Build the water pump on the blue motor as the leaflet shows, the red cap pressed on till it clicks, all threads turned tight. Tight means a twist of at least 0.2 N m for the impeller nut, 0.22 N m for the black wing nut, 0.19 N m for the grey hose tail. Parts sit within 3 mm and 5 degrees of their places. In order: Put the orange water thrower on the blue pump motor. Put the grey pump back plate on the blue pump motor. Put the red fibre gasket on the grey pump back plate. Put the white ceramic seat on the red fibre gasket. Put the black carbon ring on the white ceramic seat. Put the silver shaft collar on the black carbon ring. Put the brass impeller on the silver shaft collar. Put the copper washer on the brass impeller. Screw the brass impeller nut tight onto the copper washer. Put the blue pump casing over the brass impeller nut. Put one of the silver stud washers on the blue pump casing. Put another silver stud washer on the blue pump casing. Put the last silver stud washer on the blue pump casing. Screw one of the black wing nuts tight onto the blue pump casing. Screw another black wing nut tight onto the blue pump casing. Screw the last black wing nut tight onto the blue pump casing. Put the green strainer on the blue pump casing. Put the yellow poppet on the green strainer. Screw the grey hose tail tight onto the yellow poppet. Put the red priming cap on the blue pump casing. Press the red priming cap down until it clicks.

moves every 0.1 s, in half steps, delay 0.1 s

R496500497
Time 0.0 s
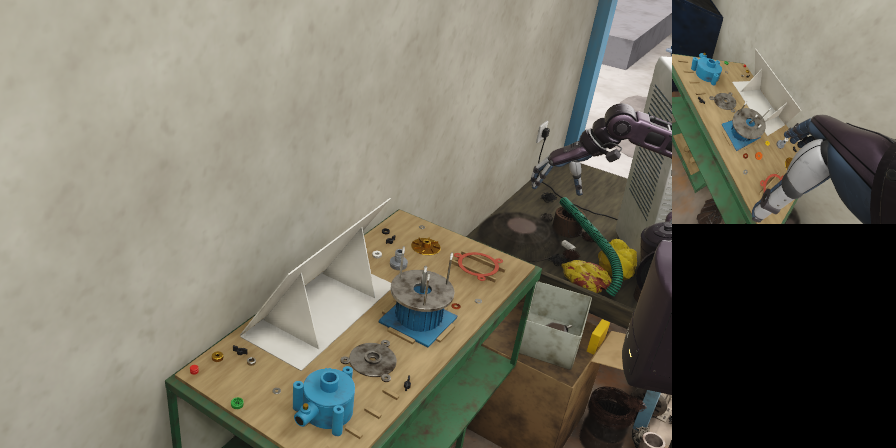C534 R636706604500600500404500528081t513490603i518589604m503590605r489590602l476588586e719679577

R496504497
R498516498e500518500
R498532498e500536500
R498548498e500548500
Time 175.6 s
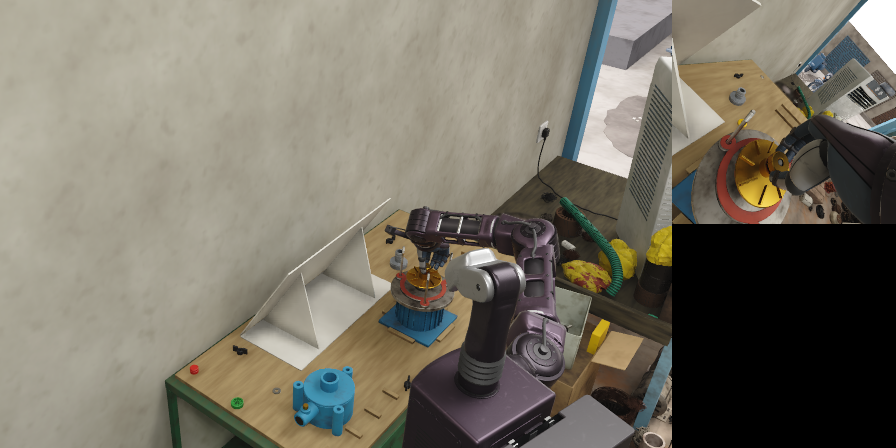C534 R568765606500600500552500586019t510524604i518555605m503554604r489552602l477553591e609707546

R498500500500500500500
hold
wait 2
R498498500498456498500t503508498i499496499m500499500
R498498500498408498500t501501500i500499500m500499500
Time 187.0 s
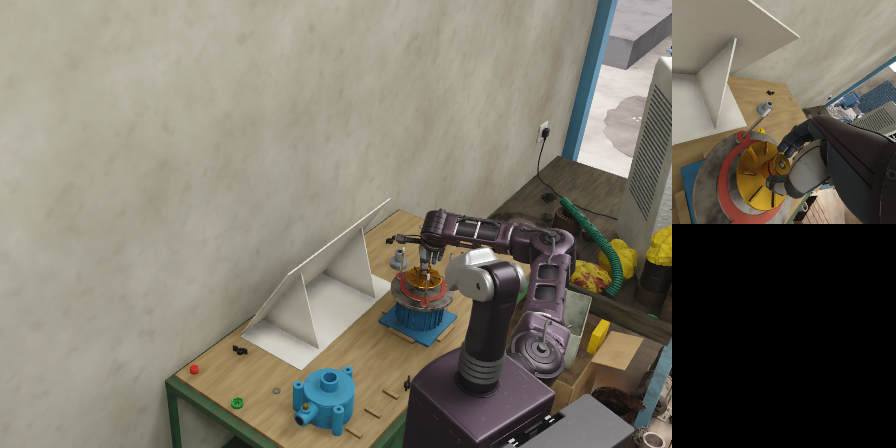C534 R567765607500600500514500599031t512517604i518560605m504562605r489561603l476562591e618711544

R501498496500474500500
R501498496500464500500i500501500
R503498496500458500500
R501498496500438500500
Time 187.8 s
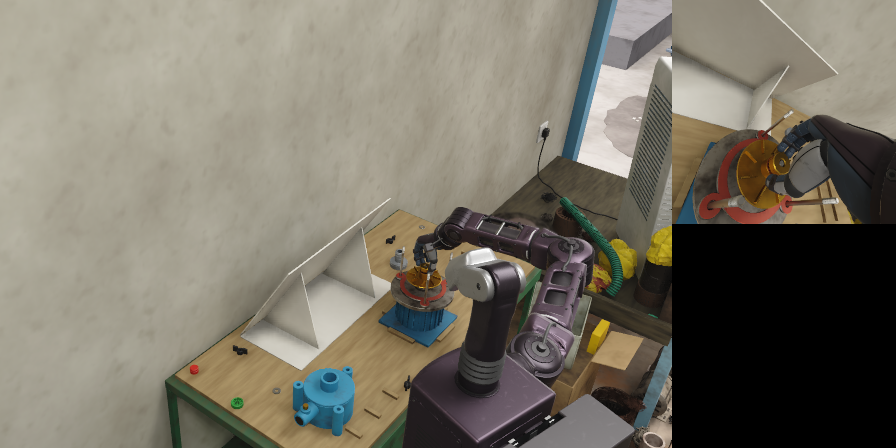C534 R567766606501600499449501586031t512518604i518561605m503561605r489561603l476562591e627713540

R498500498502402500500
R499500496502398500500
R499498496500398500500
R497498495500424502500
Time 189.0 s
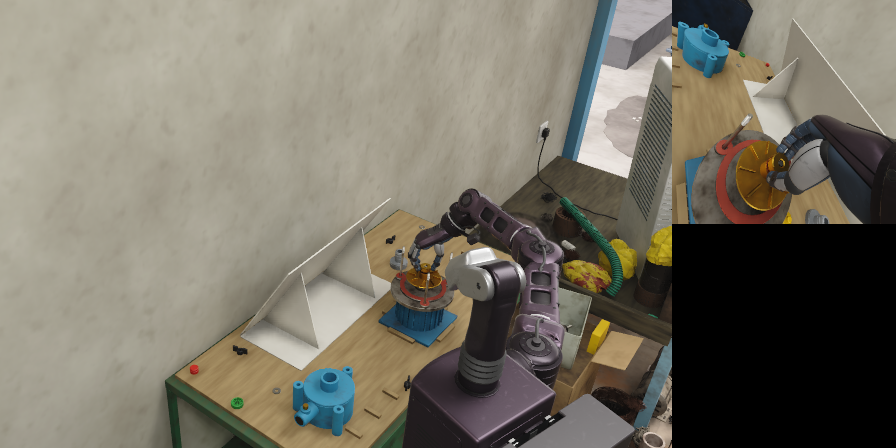C534 R567765606500600500400500503023t513521605i518557605m503556605r489555603l477556591e614719546

Rt500504499i500501500m500499499r500498499l500498500
Rt501516496i500496499m500497499
Rt502523493i500491497m500494498r500501500
Rt501517495i500492498
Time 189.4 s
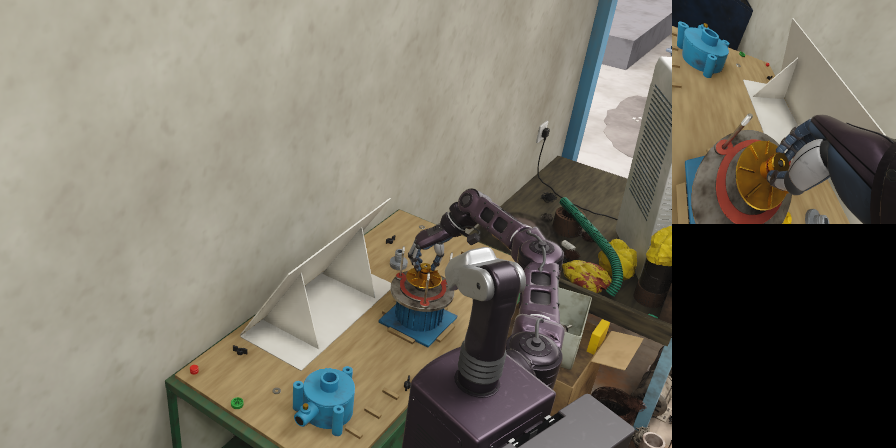C534 R568765606500600500400500503020t513523604i518556605m503555605r489550602l477552592e614719546

Rt501517494i499490497
Rt501518494m501494498
Rt502520493i499489497m501493498
Rt502523491i499488496m501492497
Rt503526490i499486495
hold
R499498496500504500500
R499498496500514500500
R497498495500522500500
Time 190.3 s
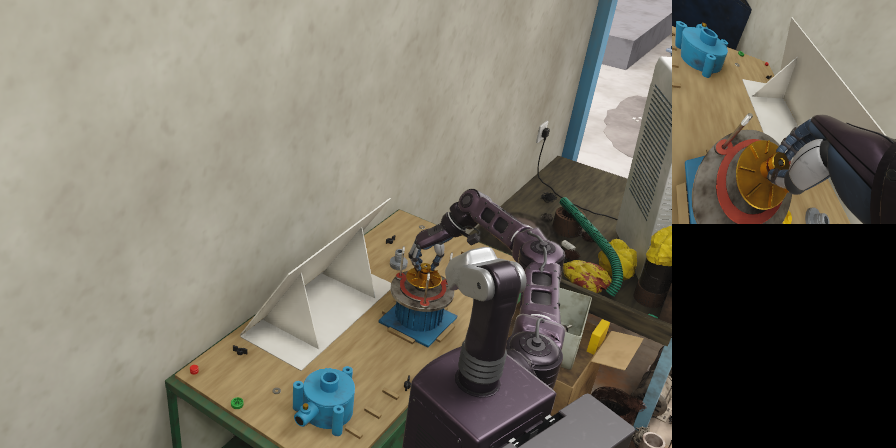C534 R568765606500600500400500505019t513524604i517556605m503555605r489551602l477552592e614719546

R497498493500528500500
R497498495500532500500
R497498495500542500500e533486486
R496498497500552498500
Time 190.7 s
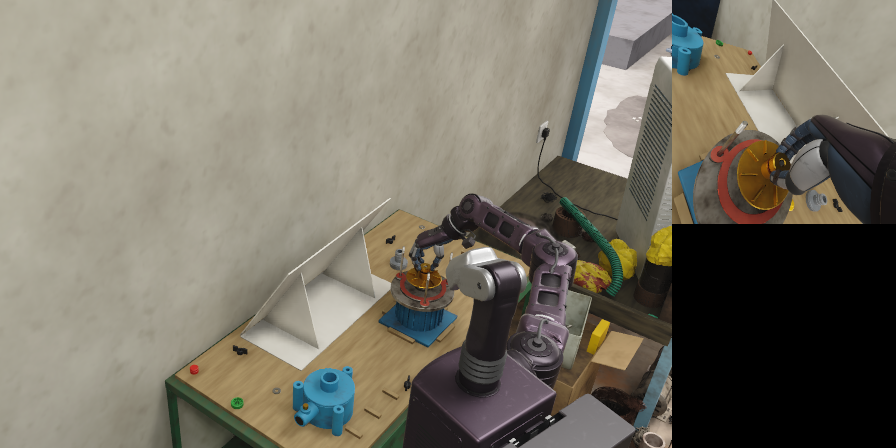C534 R568765606500600500403500525018t509524604i517555605m504555605r489551602l477552592e620718544

R496498497500556500500
R496498499500554500500t510526490i500488496m500491497
R496498499500540500500
R496496499502528500500
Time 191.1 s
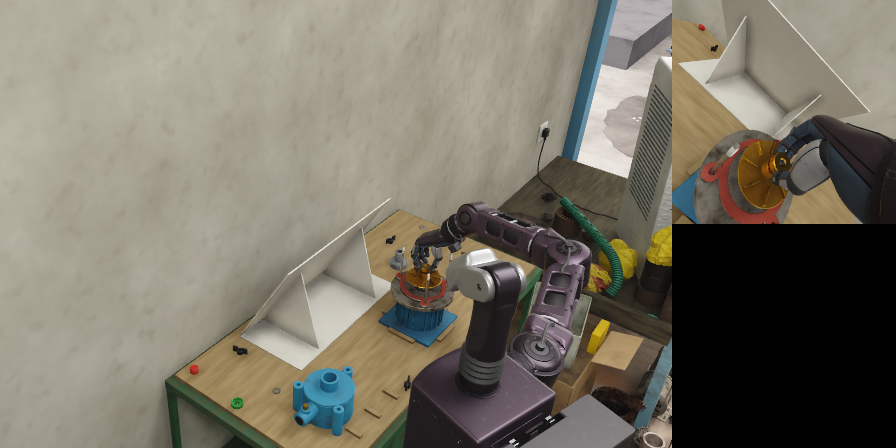C534 R567765606500600500418500558018t507524604i518554604m504555605r489551602l477552592e626715541

R496496497502520500500t513526489
R496498497500520500500
R496498497500520500500
R498498498500494500500t514526489i498488496m500490496
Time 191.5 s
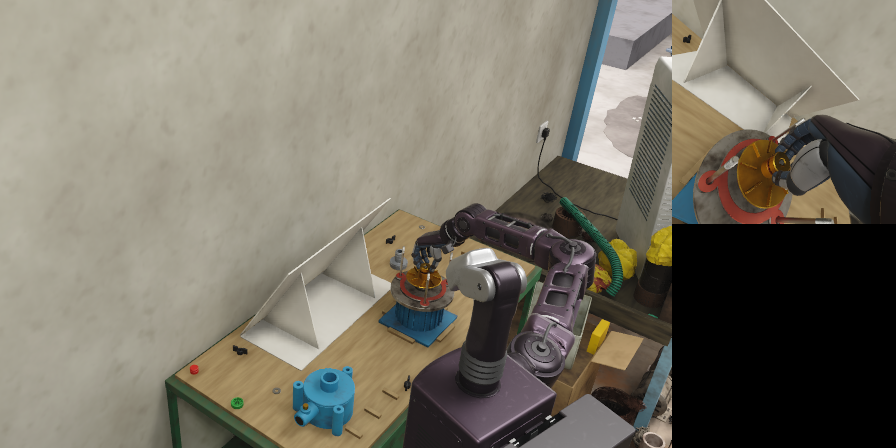C534 R567765606500600500427500569017t507525603i519554604m503555605r489551602l477552592e628714540

hold
R496498497
Rt514526489
hold
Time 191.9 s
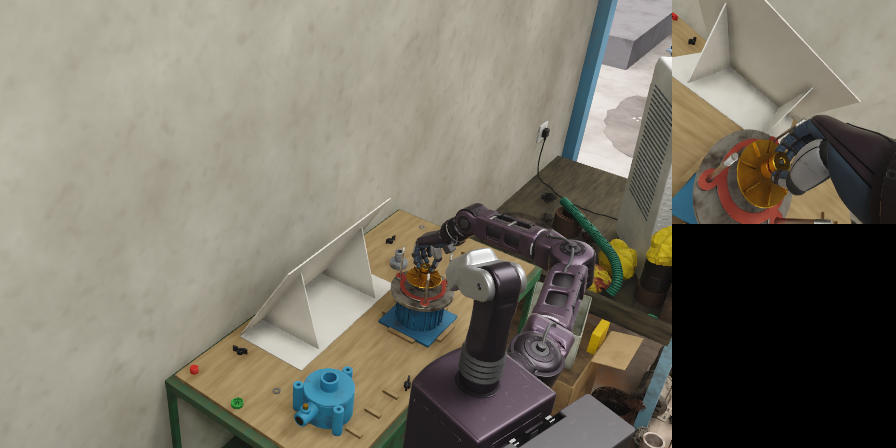C534 R568765606500600500424500565017t509525604i518555605m503555605r489551602l477552592e627715540

R497498495500504498500
R495498495500512498500
R493498495500518500500
R495498495500522500500t515526489m501491497
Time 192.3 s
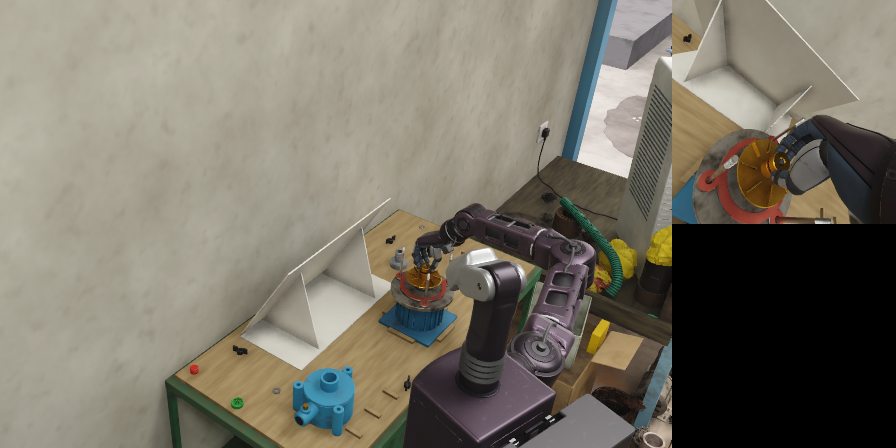C534 R568765606500600501427500569018t509524604i518555605m503555605r489551602l477552592e628714540

R495498495500522500500
R494498497500522500500
R494498497500518500500
R497498495500496500500t516527488i498486495m500490496
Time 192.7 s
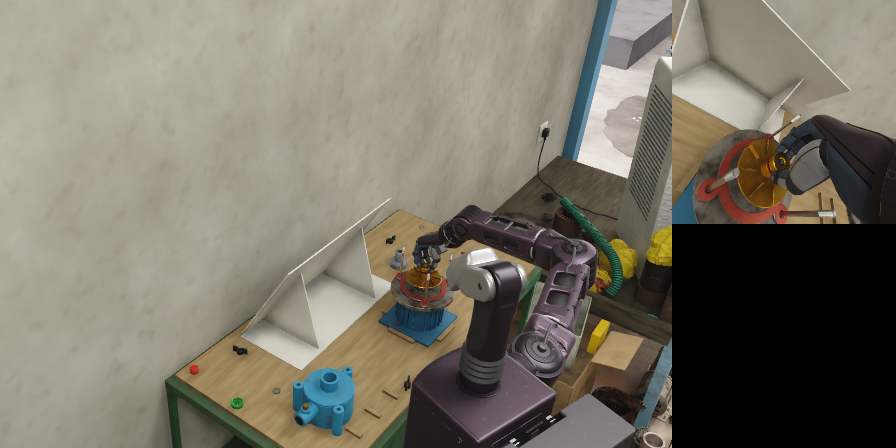C534 R567765606500600501437499578018t509524604i518555605m503555606r489551602l477552592e628714540

hold
Rt507523490
Rt491513495m502490497r500497500l500498500
Rt491503500i501490497l500497500
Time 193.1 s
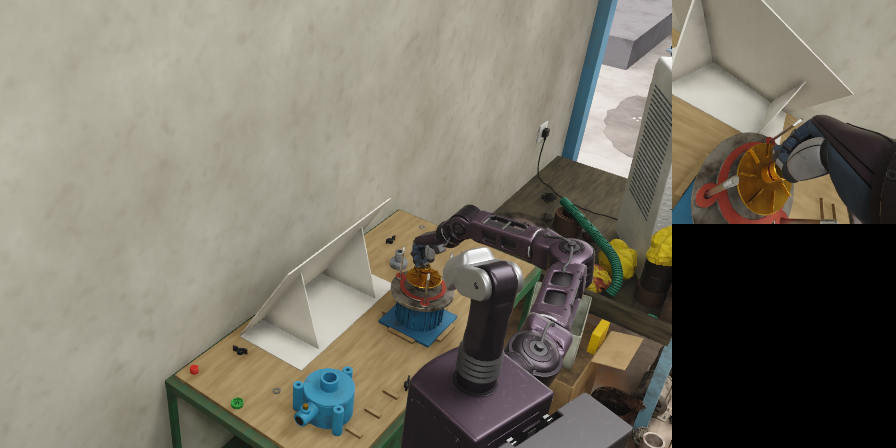C534 R566765606500600501434499575000t525547595i516549603m502551604r489551602l477552592e628714540

Rr500497500l500497500
Rt492498503i501491498r500497500l500497500
R501498494500500500500t493500501i500490497m500491497
R501498494t493503499i499488495m500490496
Rt494505498i499486495m500489496r500498500l500498500
